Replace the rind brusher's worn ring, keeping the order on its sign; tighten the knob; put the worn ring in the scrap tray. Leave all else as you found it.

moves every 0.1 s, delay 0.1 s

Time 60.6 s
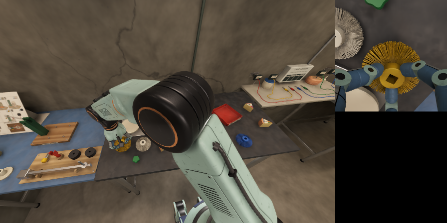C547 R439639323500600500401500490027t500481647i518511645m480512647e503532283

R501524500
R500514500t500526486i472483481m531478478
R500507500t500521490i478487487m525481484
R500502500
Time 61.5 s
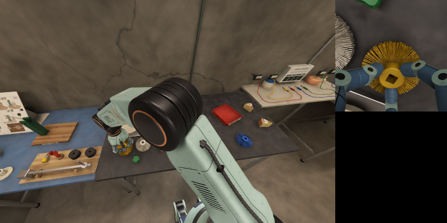C547 R439648323500600500401500490027t500480647i518511646m480512647e500537285

Rt500497500i502501500m497501500
Rt500495500i504502500m496502500
Rt500485499i512507500m489506499
Rt500487499i511506500m491505499
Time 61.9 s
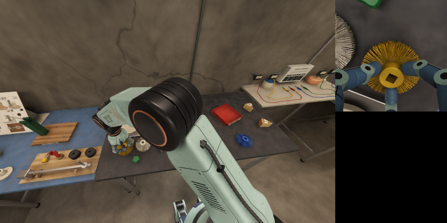C547 R439647323500600500401500490039t500473647i523514646m475515647e500536285

Rt500492499i507503500m495503499
Rm499500500
R500494500
R500484500
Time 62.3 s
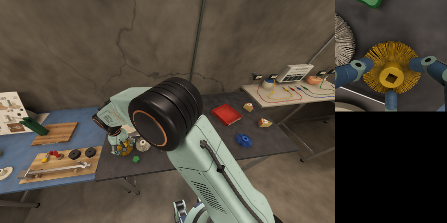C547 R440647323500600500401500490054t500465646i530517646m469518646e500536285

R501472501
R501460502
R503453505
R507454509
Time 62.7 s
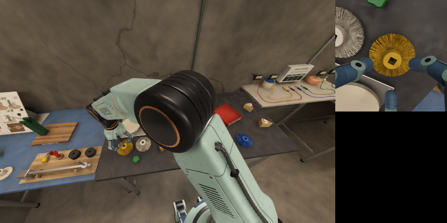C547 R440630324500600500401500490054t500465646i530517646m470517646e506530282

R512457517
R517461524
R522469530
R526478535
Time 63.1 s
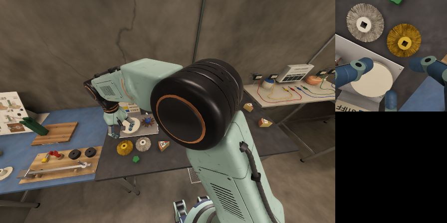C547 R446615332500600500401500490054t500465646i530517646m470517646e511527282

R529486538
R530492540
R530495541
R529497540
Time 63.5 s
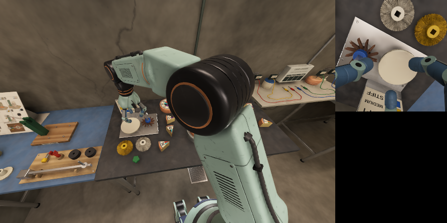C547 R459609349500600500401499490054t500465646i530517646m470517646e516527287

R525506535
R520521526
R512532515
R505539506
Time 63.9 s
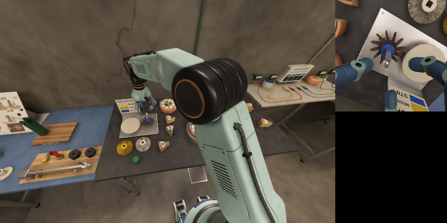C547 R469614362500600500401500490054t500465646i530517646m470517646e518531294

R500535501
R499526499
R500514499
R500505500
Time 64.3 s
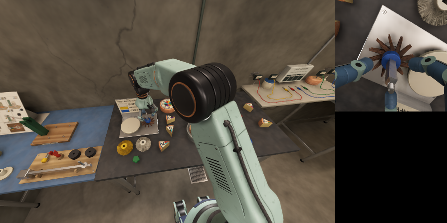C547 R469628363500600500401500490054t500465646i530517646m470517646e517535298

hold
hold
R500510500t500504500i496498500m504498500
R500520500
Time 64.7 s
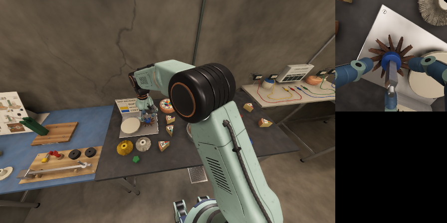C547 R469630363500600500401500490053t500466646i530517646m470517646e517536298

R500522500t500504500m504498500
R500518500t500504500i496498500m504498500
R500511500t500504500i496498500m504498500
Rt500504500m504498500
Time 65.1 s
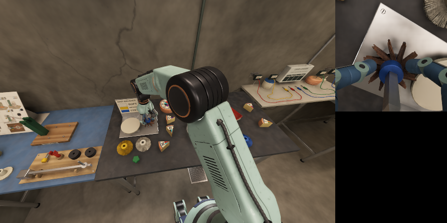C547 R469637363500600500401500490043t500470646i526515646m474515646e516538300

Rt500504500i496498500m504498500
Rt500504500i496498500m504498500
Rt500504500m504498500
Rt500504500i496498500m504498500
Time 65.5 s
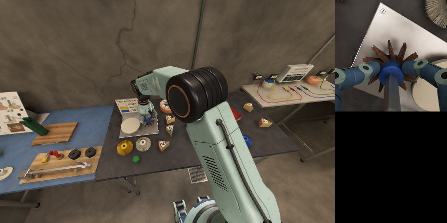C547 R469637363500600500401500490032t500476646i521512646m479512647e515538300

Rt500501500i496498500m501499500
Rt500504498i494496497m506496497
Rt500515493i481489489m520488489
Rt500524487i471483480m530483479
Rt500519491i477487486m525486485
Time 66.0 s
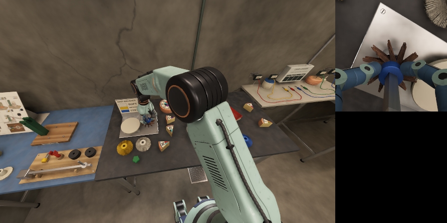C547 R469637363500600500401500490029t500477646i519511646m480511646e515538300

Ri478487487
R500498500m523486486
R500489500
R500476500
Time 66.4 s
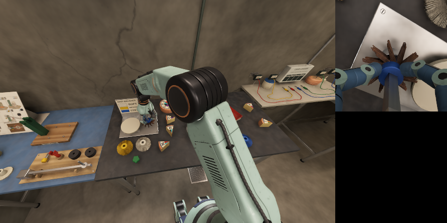C547 R469637363500600500401500490027t500478645i519510645m481511646e515538300

R500462500
R500451500
R501446500t500520491i476487486m525485485
R505449500501501500500t500523489i473485483m528484482
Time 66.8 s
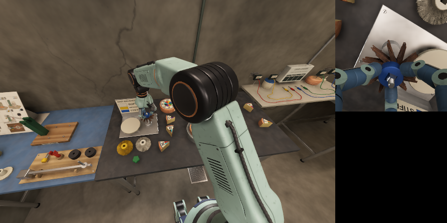C547 R469619363500600500401500490027t500478645i519510645m481511646e519532295

R519460501507505502500t500525487i470483480m531482479
R534474502513509504500t500526486i469482478m532481477
R543485502516511505500
R546494502517512506500
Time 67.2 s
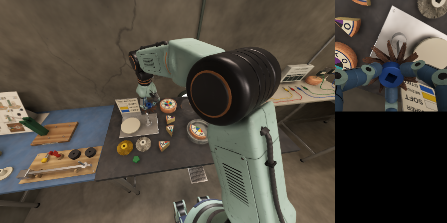C547 R479603364496599514400496499027t500478645i518511645m482511646e530520284

R547498502517512507500
R547498502516512508500
R550499500515512509500
R553501498513512509500
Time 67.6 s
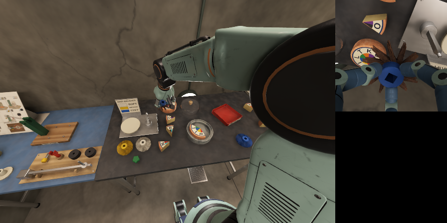C547 R500602366489591539403483515027t500478645i518511645m482511646e543511268

R554503495510512508500t500523488i472484482m529482480
R554505492507513507500t500526486i469483479m531480477
R554507488502512506500t500523487i472484481m529481479
R552509485498511505500t500524487i471483480m530481479
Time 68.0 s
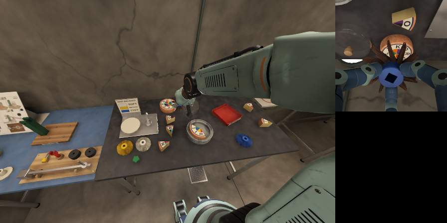C547 R520604364487584553409469527027t500478645i518511645m481511646e549508259

R551512483495511503500t500526486i470482479m532480477
R550514480492511501500
R547515478489510500500
R547516477487510500500
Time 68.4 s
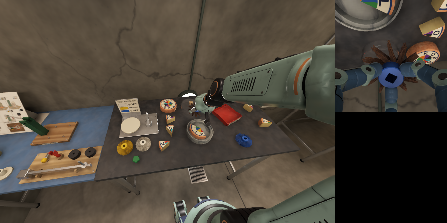C547 R543609356490586549416466543027t500478645i518511645m481511646e551507253

R547517476486511499500
R546516476486511498500
R547517475486511498500
R545518477487510497500
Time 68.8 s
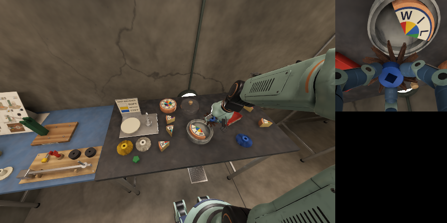C547 R566617344498595531426478563027t500478645i518511645m481511646e551508256

R540524479487509497500
R534531482486508498500
R524538489487506500500
R513542495489503501500
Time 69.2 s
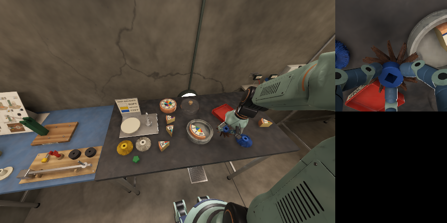C547 R581626336502599515434490574027t500478645i518511645m481511646e555510265

R506540498491501501500
R501535499493500501500
R500525500
R500516500499500500500t500524487i472484481m529481479
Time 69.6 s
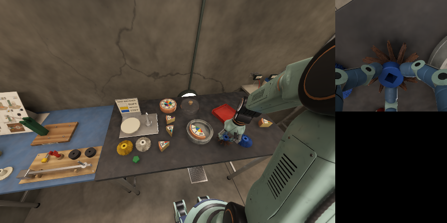C547 R584645334500600500436500577027t500478645i518511645m481511646e562517283

R500508499t500521489i475486484m526483482
Rt500518491i478488487m523485486
hold
hold
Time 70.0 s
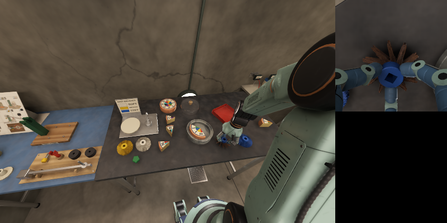C547 R585648334500600500436500577027t500478645i518511645m481511646e562518284

R500499500t500510496i489493495m512492494
Rt500501500i499500500m501500500
R500499500t500498500i502501500m498501500
Rt500496500i503502500m497502500
Rt500490500i509505500m491505500
Rt500489500i510505500m490506500
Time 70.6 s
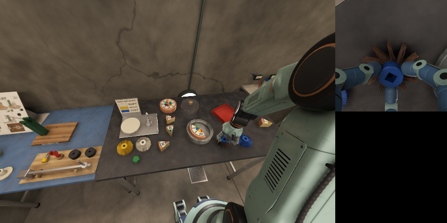C547 R585647334500600500436500577033t500475646i521512646m479512646e562518284

Rt500493500m493504500
Ri504502500
R500493500500501500500
R500482500500502500500t500500501i500500501
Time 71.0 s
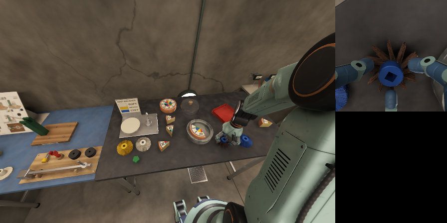C547 R584647334500600500436500577052t500466646i530517646m470517646e562517283

R502469501500503500500
R505457501500504500500
R516455501500506500500
R531463502500506500500
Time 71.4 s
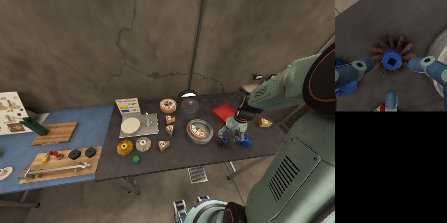C547 R586635334500600500439500579053t500466647i530517647m470517646e559514276

R543479503500506500500
R551494504500507500500
R546511503499507500500
R537526502499508500500
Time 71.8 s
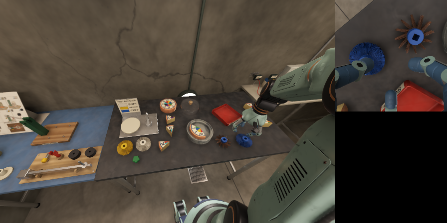C547 R603624335500600500448500585052t500466647i530517647m470517646e564514275

R523531501500507499500
R510527500501505499500
R502517500501503499500
hold
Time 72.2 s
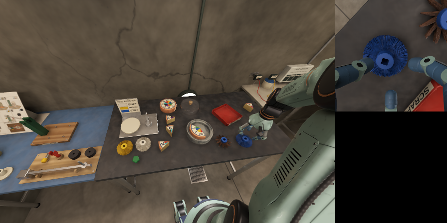C547 R614636335500600500457500590052t500466647i530517647m470517646e572519283

R500501500
hold
Rt500501500i499500500
R503506499m501499501
R507515498
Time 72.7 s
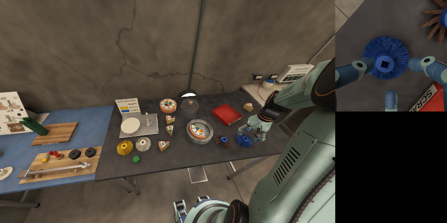C547 R614637336500600500457500590052t500466647i529517647m470517646e573520284

R507522498m501499500
R504522499
R501516499
hold
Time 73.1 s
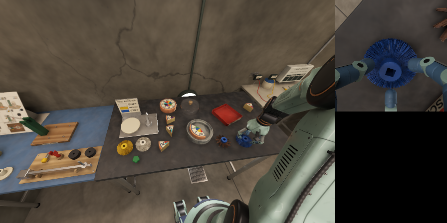C547 R616646335500600500457500590050t500467647i529517647m471516647e577523288

R499502500
hold
R500500500t500502500i499499500m501500500
Rt500506500i495497500m504498500
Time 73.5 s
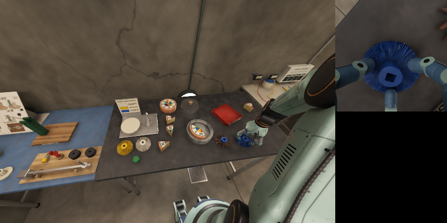C547 R616647335500600500457500590050t500467647i529517647m471516646e577523288

R500501500
Rt500506500i495497500m504498500
Rt500506500i495497500m504498500
Rt500506500i495497500m504498500
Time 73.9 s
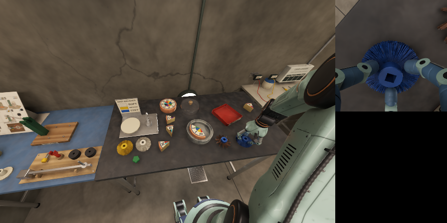C547 R616648335500600500457500590037t500475647i523514647m476514646e577523288

Rt500506500i495497500m504498500
Rt500506500i495497500m504498500
Rt500501500i498499500m500499500
Rt500512494i486491492m514491493
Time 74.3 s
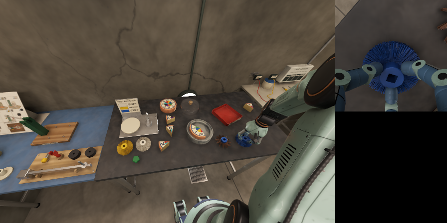C547 R616647335500600500457500590031t500479648i520512648m478513647e577523288

Rt500522488i473484483m527484484
Rt500529483i466480474m535480475
Rt500527484i467481475
Rm533481476
R500493500
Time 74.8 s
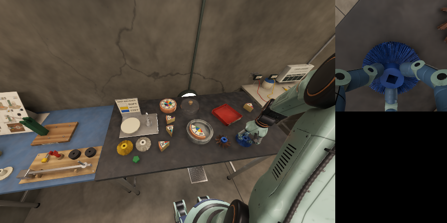C547 R616648335500600500457500590026t500481646i518511646m479512646e577523288

R500482500502500498500
R498467500505500497500
R494455501507499496500
R486452505509497496500
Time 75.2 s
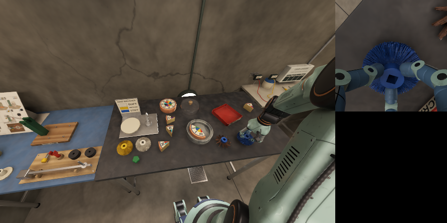C547 R616640335503600504457498590026t500481646i518511646m479512646e573519283

R475456511511495497500
R464466516511493499500
R457476519511491500500
R453482521511489500500
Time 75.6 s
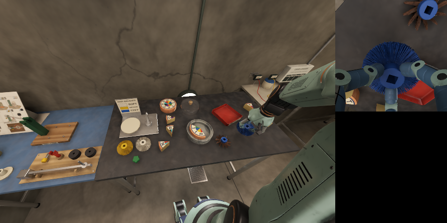C547 R603620341506597522449484585026t500481646i518511646m479512646e558510266

R451485521511489500500
R451486521512490500500
R452486521512490500500
R451486521511490500500
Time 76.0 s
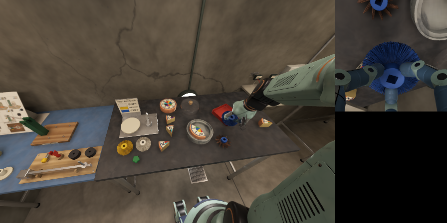C547 R585614349503593537438473573026t500481646i518511646m480512646e553508260

R451487521511490499500
R450487521511490498500
R448487520509490498500
R447489517506490497500
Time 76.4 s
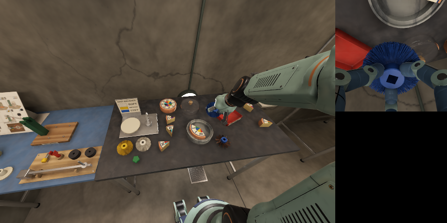C547 R560607360498585553426464556026t500481646i518511646m480512646e551507254

R446491514504490496500
R445493512501490496500
R443494510498489495500
R443496507495489495500
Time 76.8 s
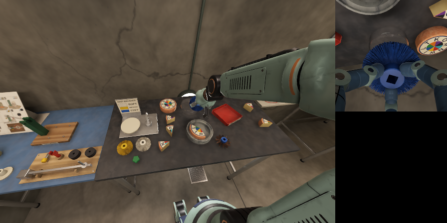C547 R537603365496583555416467544026t500481646i518511646m480512646e550508258

R444498503492490495500m534482476
R445499501489489494500
R445500499486489494500
R444502498484489495500
